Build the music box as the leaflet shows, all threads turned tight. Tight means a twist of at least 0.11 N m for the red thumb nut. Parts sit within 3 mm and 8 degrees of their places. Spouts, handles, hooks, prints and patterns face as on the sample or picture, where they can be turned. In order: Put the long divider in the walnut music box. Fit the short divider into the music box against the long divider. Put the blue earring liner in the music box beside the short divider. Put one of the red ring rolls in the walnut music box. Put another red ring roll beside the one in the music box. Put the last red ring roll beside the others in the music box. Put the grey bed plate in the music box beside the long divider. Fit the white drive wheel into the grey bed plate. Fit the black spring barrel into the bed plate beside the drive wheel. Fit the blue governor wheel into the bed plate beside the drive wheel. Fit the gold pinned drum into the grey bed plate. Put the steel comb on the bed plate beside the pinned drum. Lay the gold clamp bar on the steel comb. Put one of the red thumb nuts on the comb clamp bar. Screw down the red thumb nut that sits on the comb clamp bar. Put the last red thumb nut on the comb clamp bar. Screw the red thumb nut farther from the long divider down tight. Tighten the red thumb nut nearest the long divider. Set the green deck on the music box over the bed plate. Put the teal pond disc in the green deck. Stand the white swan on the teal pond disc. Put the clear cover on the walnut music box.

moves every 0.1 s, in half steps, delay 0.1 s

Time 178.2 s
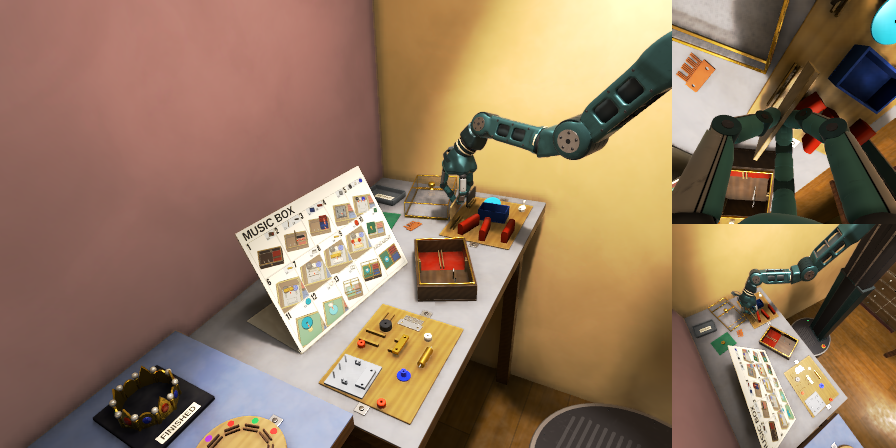C529 R574664562500600500590500457000t500488653i506503652m494503651e626600499

R476486441500442500500i480484483m520486484
R473488433498434501500i481483483m520486484
R469492430498430501500t501524485i481483483m520486484
R471494430497428499500i481483483m520486484
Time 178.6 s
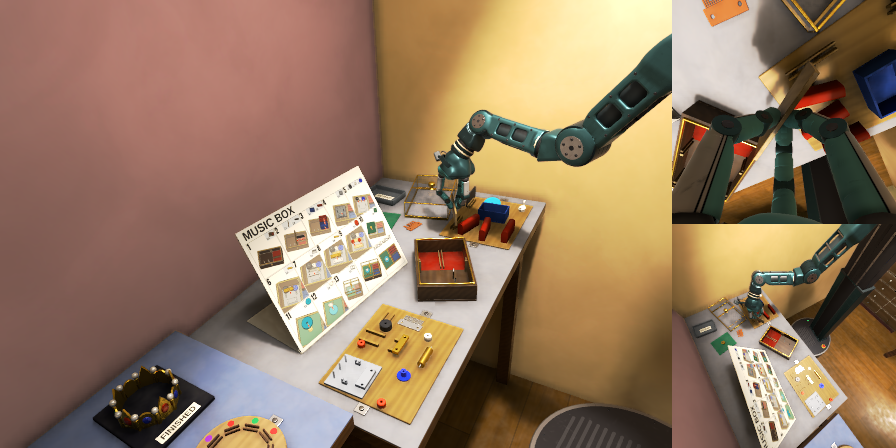C529 R569662548500600500600500501000t500488653i506503652m494503651e626602496

R471496430497428499500i481483483m520485484
R472498432498430501500t501524485i481483483m519485484
R471500430496430502500t501524485i481483483m519486484
R472500432496430502500t501524485i481483483m519486485
